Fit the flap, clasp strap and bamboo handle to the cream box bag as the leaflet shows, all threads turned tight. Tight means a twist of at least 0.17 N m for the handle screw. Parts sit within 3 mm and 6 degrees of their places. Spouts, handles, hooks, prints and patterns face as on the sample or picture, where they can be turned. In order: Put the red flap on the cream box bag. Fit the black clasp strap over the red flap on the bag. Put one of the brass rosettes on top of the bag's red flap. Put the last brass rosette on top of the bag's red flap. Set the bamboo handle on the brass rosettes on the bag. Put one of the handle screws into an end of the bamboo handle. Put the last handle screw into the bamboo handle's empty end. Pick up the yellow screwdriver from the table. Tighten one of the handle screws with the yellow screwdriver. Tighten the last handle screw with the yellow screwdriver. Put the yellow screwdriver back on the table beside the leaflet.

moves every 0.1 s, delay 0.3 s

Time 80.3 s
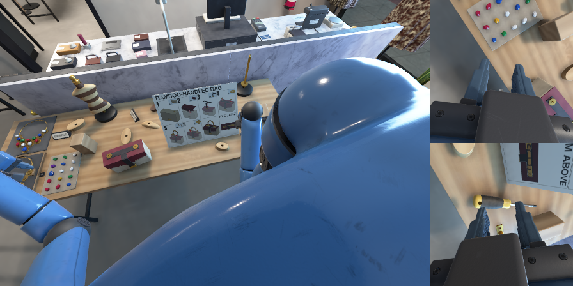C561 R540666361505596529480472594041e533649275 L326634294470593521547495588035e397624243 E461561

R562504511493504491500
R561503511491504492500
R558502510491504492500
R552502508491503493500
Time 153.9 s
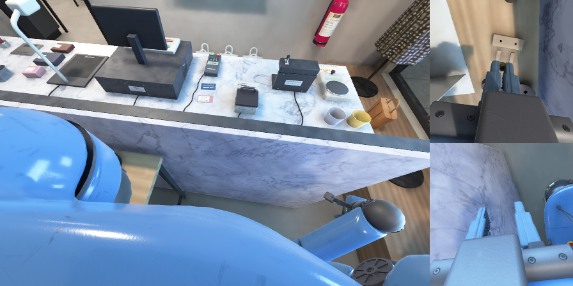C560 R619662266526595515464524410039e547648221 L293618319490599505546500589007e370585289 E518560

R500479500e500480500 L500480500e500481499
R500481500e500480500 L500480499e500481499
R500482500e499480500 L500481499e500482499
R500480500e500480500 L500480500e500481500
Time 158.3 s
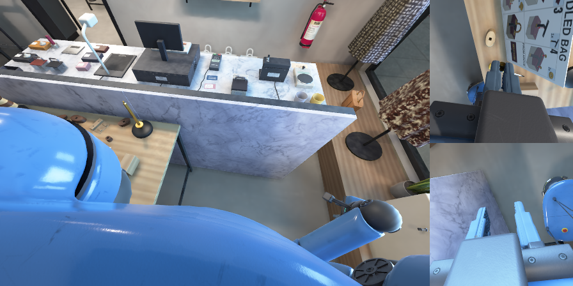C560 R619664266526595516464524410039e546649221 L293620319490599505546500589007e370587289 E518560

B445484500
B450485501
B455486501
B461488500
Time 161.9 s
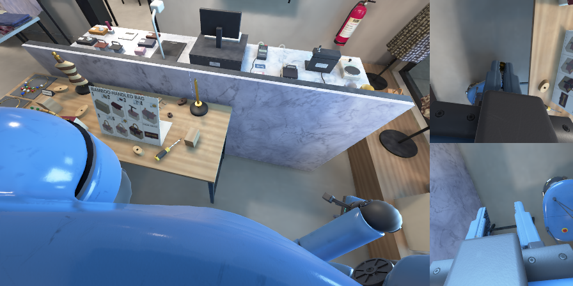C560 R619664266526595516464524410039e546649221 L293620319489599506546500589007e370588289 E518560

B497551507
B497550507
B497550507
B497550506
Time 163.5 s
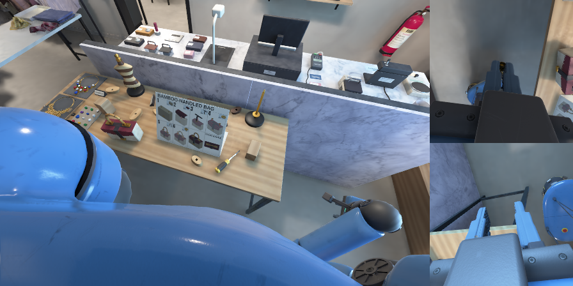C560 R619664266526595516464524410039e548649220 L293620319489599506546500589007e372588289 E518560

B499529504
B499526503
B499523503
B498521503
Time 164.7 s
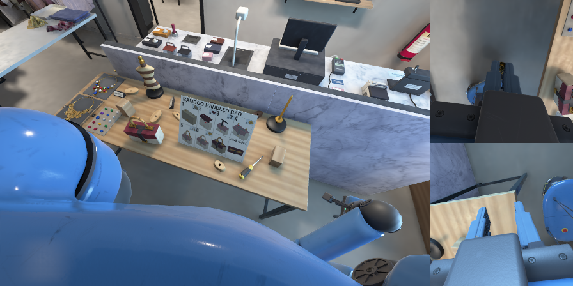C560 R619664266526595515464524410039e546649221 L293620319490599506546500589007e370588289 E518560

hold
hold
hold
hold
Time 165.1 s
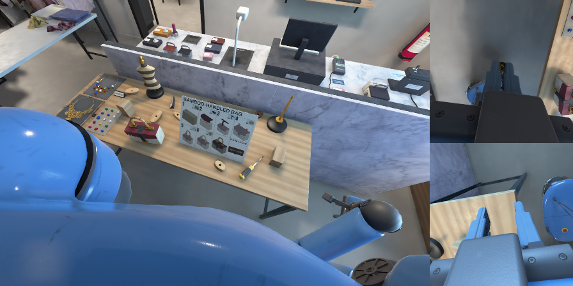C560 R619664266526595516464524410039e546649221 L293619319489599506546500589007e370588289 E518560

L506505507499507500500
L514511515498515500500
L522517524497524500500
L528521532497532500500
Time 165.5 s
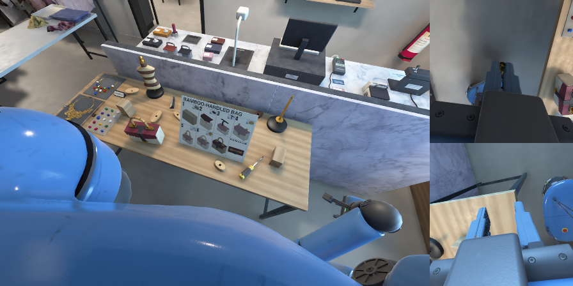C560 R619664266526595516464524410039e546649221 L294621320490599506550500587007e371589290 E518560

L532525536496536499500
L534527537496537499500
L535526536497538499500
L536525535497539499500
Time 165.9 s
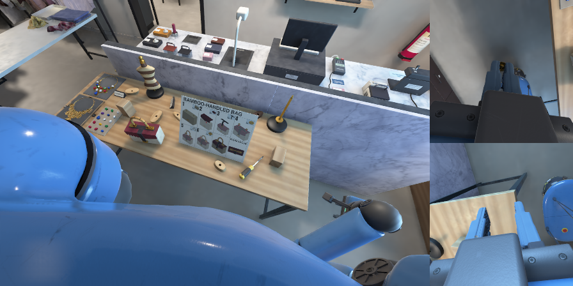C560 R619664266526595515464524410039e546649221 L307631335493600504586504551007e377597296 E518560

L537524534497538499500
L539523534498538499500
L539523534499539498500
L539523534499539498500
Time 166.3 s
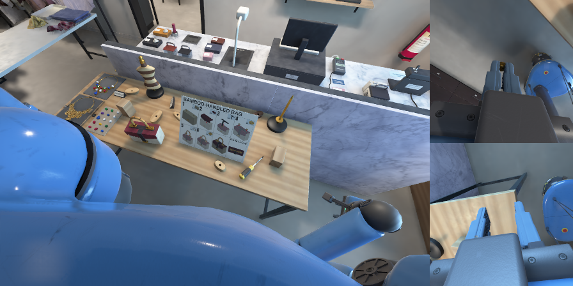C560 R619664266526595515464524410039e546649221 L321641348496600503600504501007e387606303 E518560

L539523534499538498500
L539523534499538498500
L538523534499538498500
L538523533500538498500
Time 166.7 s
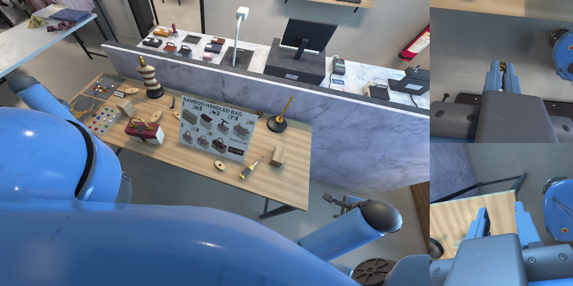C560 R619664266526595515464524410039e546649221 L339651363500600502584501445007e396611309 E518560

L540523533501538498500
L540523532501538498500
L539522530501536498500
L536520527502533498500
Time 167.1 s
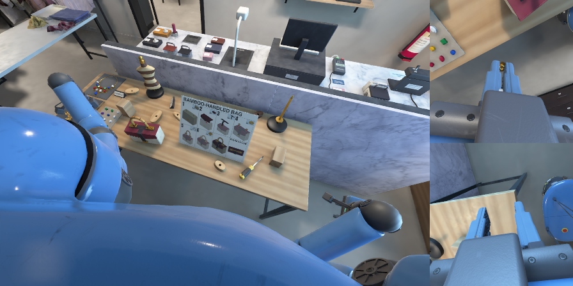C560 R619664266526595515464524410039e546649221 L358663380504600500533499406007e404611316 E518560

L527515520502525498500
L518509513501516499500
L509504506501508499500
hold
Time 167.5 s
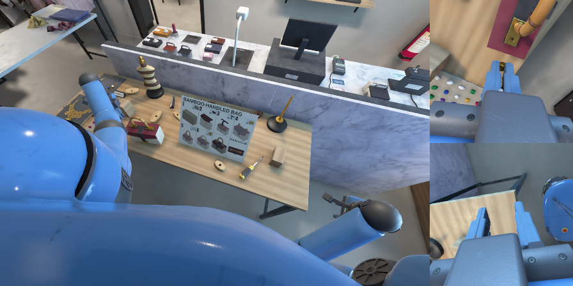C560 R619664266526595515464524410039e546649221 L371671389506600499492499400007e410610322 E518560

hold
hold
L501504495
L503508490
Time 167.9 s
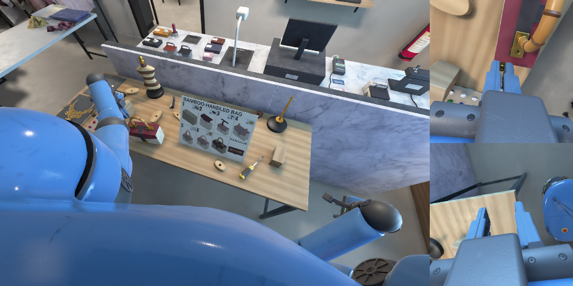C560 R619664266526595516464524410039e546649221 L373672391507600499485500401007e411609324 E518560

L505510486499500500500
L505511485
L504511488
L502509493
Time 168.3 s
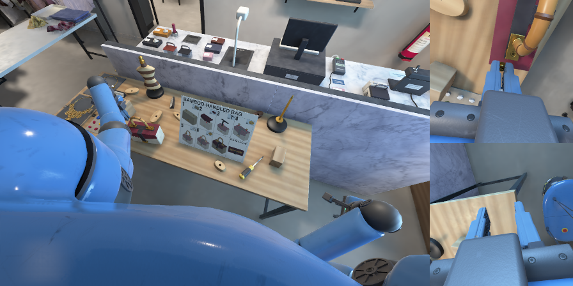C560 R619664266526595515464524410039e546649221 L375675387507600499485500401007e413614320 E518560

L500505498
L500502500
hold
hold
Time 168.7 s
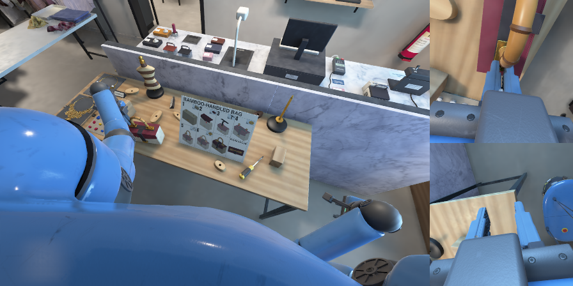C560 R619664266526595516464524410039e546649221 L376679384507600499485500401007e414618318 E518560

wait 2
L500502500
L500504500
L500505500
L500504500
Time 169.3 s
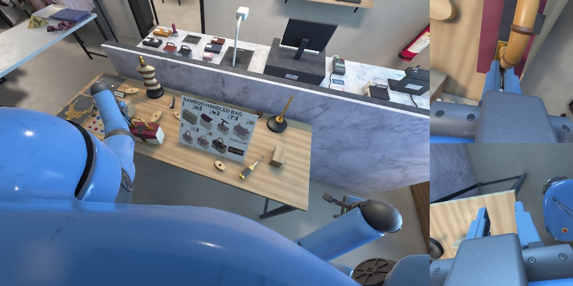C560 R619664266526595516464524410039e546649221 L376679384507600498485500401007e414618318 E518560

hold
hold
hold
L500500500501500500513
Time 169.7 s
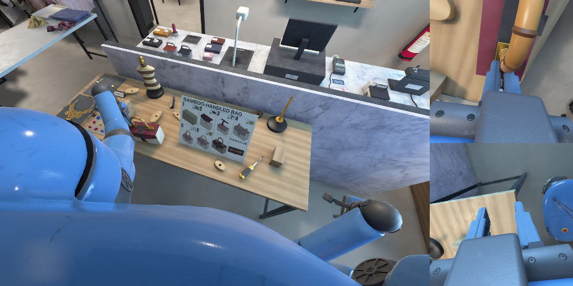C560 R619664266526595515464524410039e546649221 L376681384507600498485500401007e414618318 E518560

hold
hold
hold
hold
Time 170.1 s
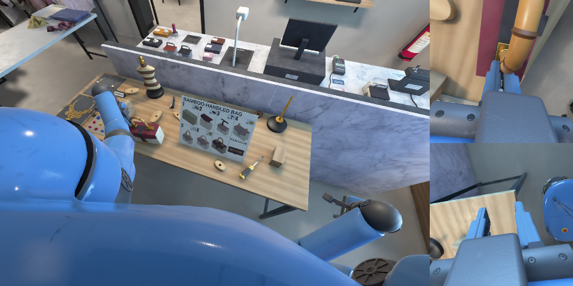C560 R619664266526595516464524410039e546649221 L376681384507600499485500401008e414618317 E518560

hold
L498495500
L494486500
L490480501
L488481502
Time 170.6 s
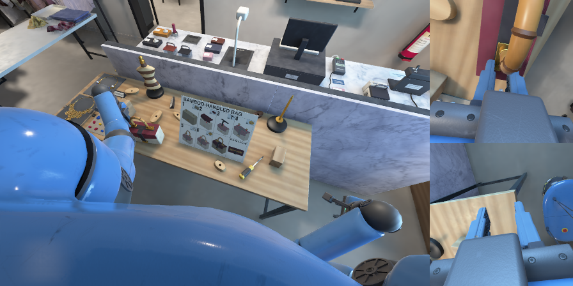C560 R619664266526595516464524410039e546649221 L376681384507600499485500401020e414618317 E518560

L491486501
L496494500
hold
hold
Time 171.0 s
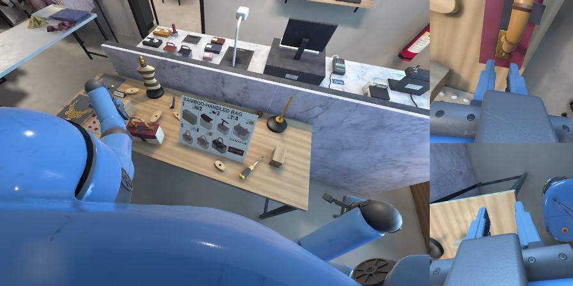C560 R619664266526595516464524410039e546649221 L371673385507600499485500401020e411615319 E518560

hold
hold
hold
L500500501
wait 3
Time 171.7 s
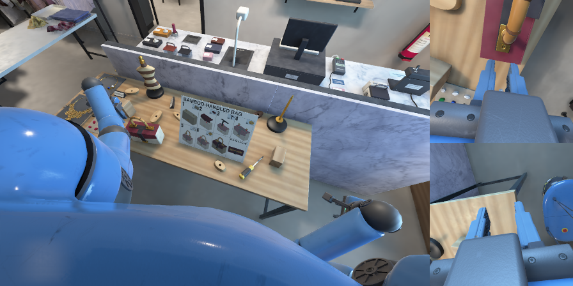C560 R619664266526595516464524410039e546649221 L371672385507600499485500401020e411614319 E518560

R493503507500496501500
R484507516501492501500
R474511526501487501500
R466514532501483501500
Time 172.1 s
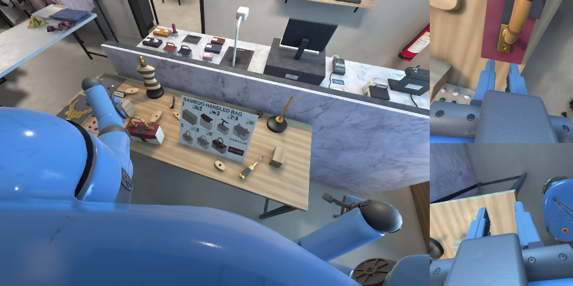C560 R618665267525595516466524409039e546649220 L371672385507600499485500401020e411614319 E518560

R461517535501481500500
R458519536501480499500
R457520536502480499500
R456521536502480500500
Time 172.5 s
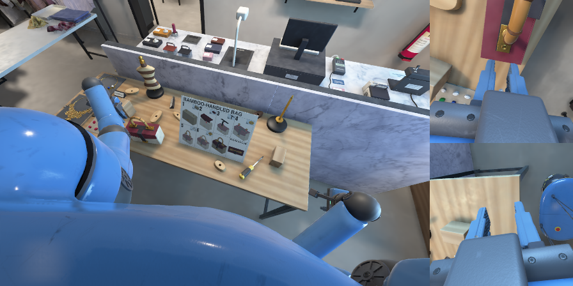C560 R604671280520595522488525404039e543649215 L371673385507600499485500401020e411614319 E518560

R456521535501479500500
R456521535501479501500
R455521535500479502500
R455520535498479503500
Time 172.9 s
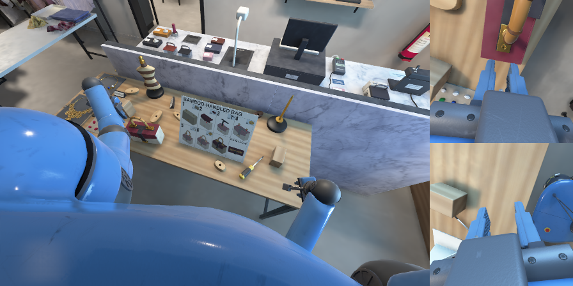C560 R585680296514595528518526405039e546648210 L371673385507600499485500401020e411614319 E518560

R455520534496479505500
R455520533494479506500
R457519530493480507500
R462517527493482507500
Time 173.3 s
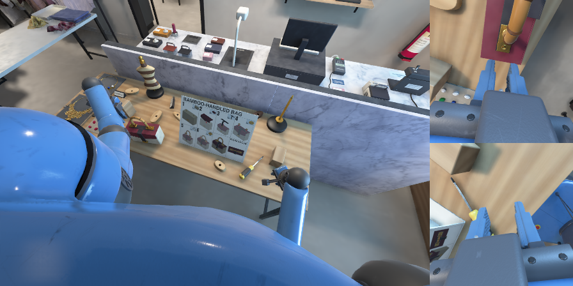C560 R568688309503596529542525413039e552649218 L371672385507600499485500401020e411614319 E518560

R471512520494486506500
R481508513495491505500 L500499499
R491503506497495503500
R497500501
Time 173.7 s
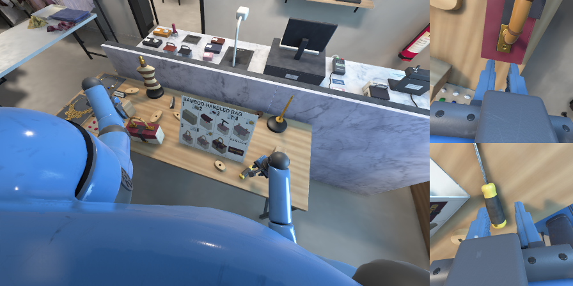C560 R551696321487598517563521425039e554649234 L371673385507600499485500401020e411614319 E518560

hold
hold
hold
hold
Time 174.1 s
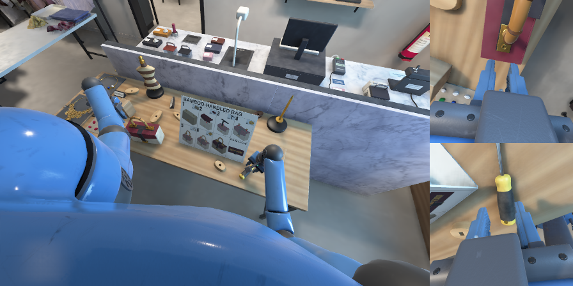C560 R547697324483598512567521429039e554649237 L371672385507600499485500401020e411615319 E518560

R501500500
R501500500
hold
R500500500
hold
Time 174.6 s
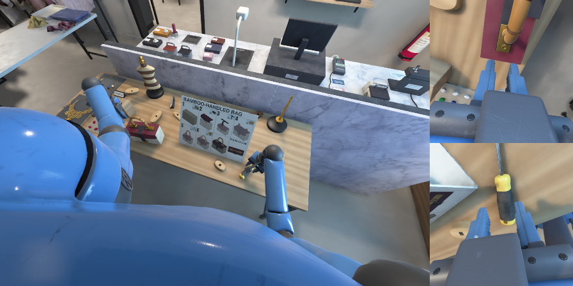C560 R547697324483598512567521429039e554649237 L371672385507600499485500401020e411614319 E518560

hold
R503507503
R507515507500501500500
R510522510500502500500
R511525512501502500500
R507522509
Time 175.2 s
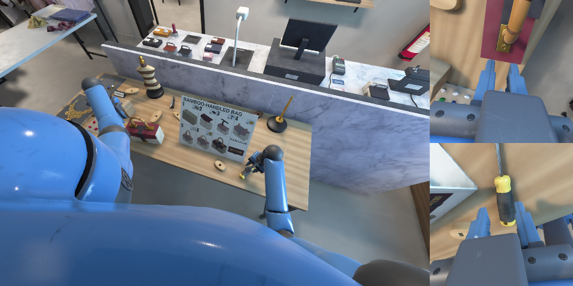C560 R548701325483598512567521428039e554649239 L371672385507600499485500401020e411615319 E518560

R501516504
R498511502
R498508501
R499504500
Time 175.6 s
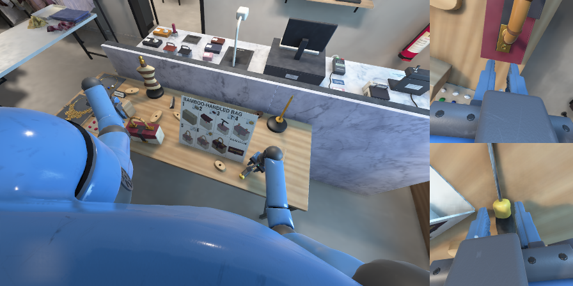C560 R551710329483598513565521427039e555648242 L371672385507600499485500401020e411614319 E518560

hold
hold
R501500500500500500461
hold
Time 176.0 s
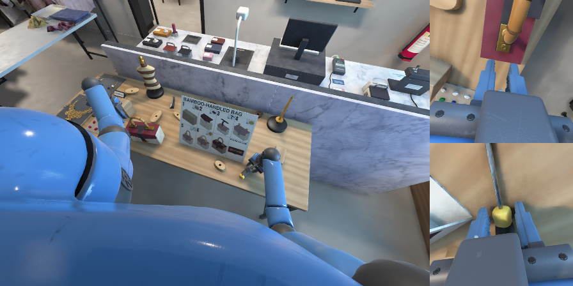C560 R551713329483598513565521427039e555648242 L371672385507600499485500401020e411615319 E518560

R500499500
hold
hold
hold
hold
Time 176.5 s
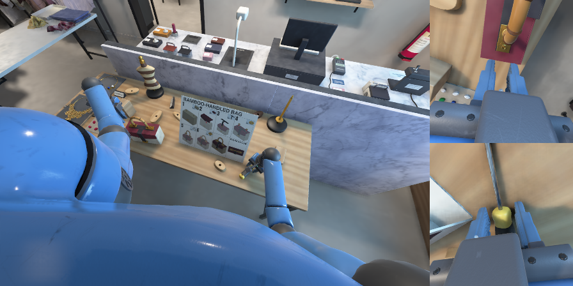C560 R551713329483598513565521427029e555648242 L371672385507600499485500401020e411615319 E518560

hold
R500490499 L493498496505499505500
R499478499501501499500 L486495492510497510500
R497463499505502496500 L480493487515496514500
R497452498509503493500 L477490485518495516500
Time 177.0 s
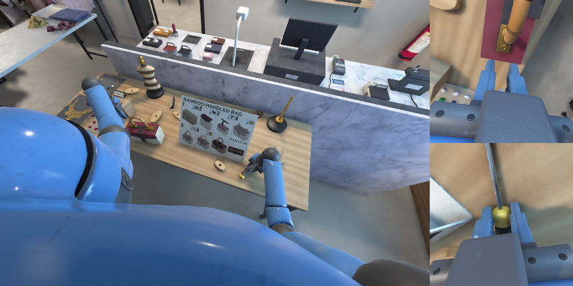C560 R551711329483598513565521427027e555648241 L370672385504600502486503401020e412617317 E518560

R503446493509504493500 L480491485515496514500
R511444489507504494500 L486493490510497510500
R515446488505503495500 L493497496505498506500
R515452490504503496500 L498500500
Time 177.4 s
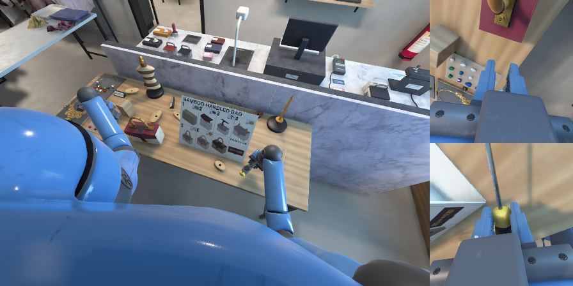C560 R551689328494596526564524427027e554649236 L360668379481595526489524404020e418632303 E518560

R512463493503503496500 L500501501500500500500
R507476495502502497500
R503488497
hold
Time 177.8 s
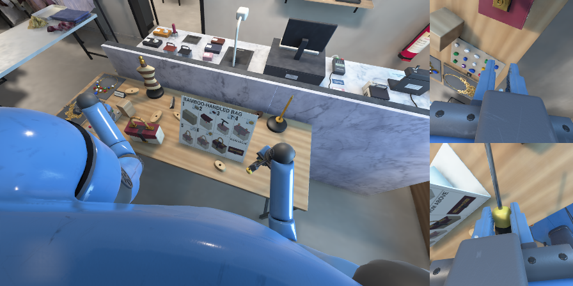C560 R556671323500595531562524426027e554650233 L359668378477593529490527404020e419634300 E518560

hold
R500499500
hold
B500503504
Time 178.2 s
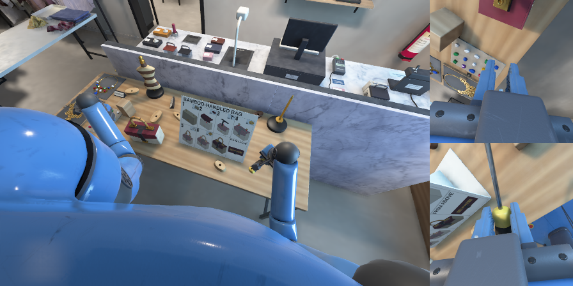C560 R557668323502595532562524425027e554649233 L359668378478593529490527404020e419634300 E518560

B500510512
B499518521
B498526530
R495499501 B498532537
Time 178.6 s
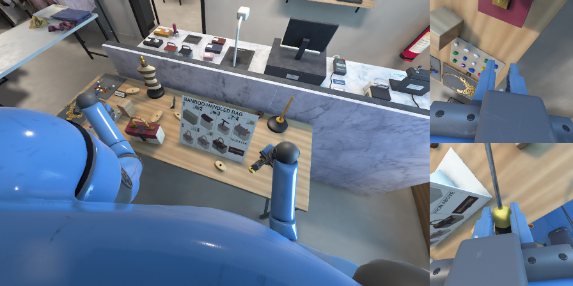C560 R556668323501595532562525425027e553649233 L358667378477593529490527404020e419634301 E518560

B497538543
B497542549
B496545554
B496548557
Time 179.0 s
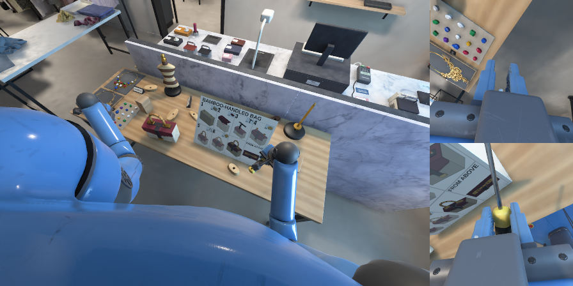C560 R557668323501595532562524425027e553649233 L359668378477593528490527404020e419634300 E518560

B495550558
B495550560
B495550560
B496548558
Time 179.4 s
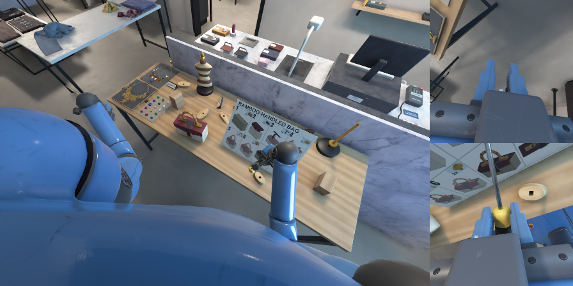C560 R557668323501595532562524425027e553649233 L359668378477593528490527404020e419634300 E518560

B496546554
B496542549
B497537544
B498531538
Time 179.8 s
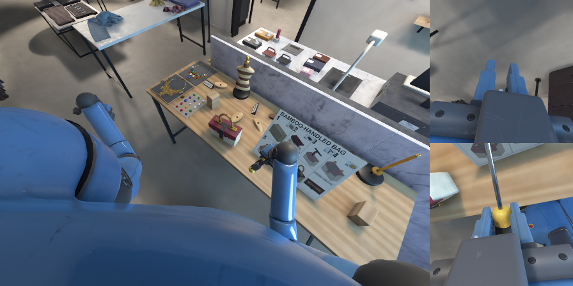C560 R558668323502595532562524425027e555649233 L359668378478593528490527404020e420634299 E518560

B498525531
B499519522
B500512514
hold
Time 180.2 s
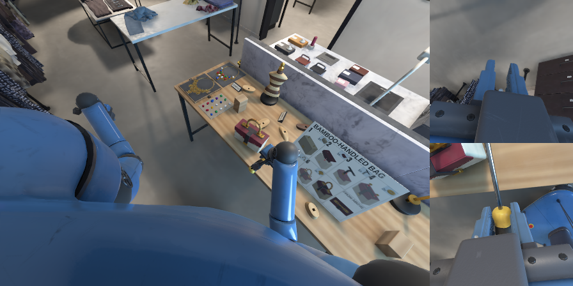C560 R558668323502595532562524425027e555649233 L359668378478593528490527404020e420634300 E518560

hold
hold
hold
hold
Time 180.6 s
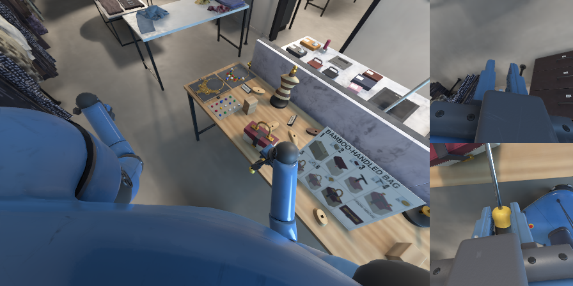C560 R558668323502595532562524425027e554649233 L359668378478593528490527404020e420634300 E518560

hold
R497497505503503505500 L509501498501498497503
R498494510506507512500 L523499495501496494507
R500491516510511519500 L538497492502494491500
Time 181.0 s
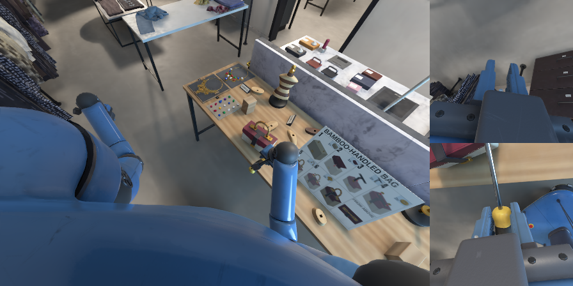C560 R557668323501595532561525425027e554649233 L360668378478593529490527404020e420634300 E518560

R499488521512513525500 L549497489502493488512
R497486524513515530500 L557497488502492486500
R496484526512516533500 L558497488502490484506
R496484524510514532500 L558498488501490483500
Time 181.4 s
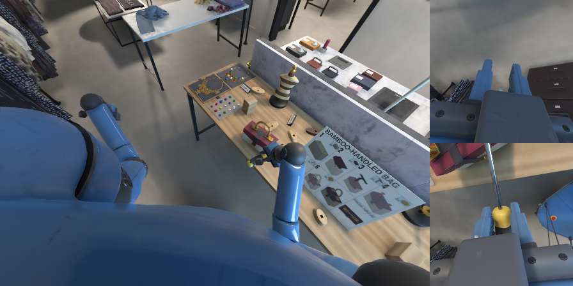C560 R556665330482588545541548422027e555649233 L374667375487595530502530405032e425638296 E518560

R497485521509511529500 L558499487500491484506
R498489515506507522500 L559498487500491484500
R500493509504504515500 L561496487500490483505
R501496504502502507500 L561495487499490483500
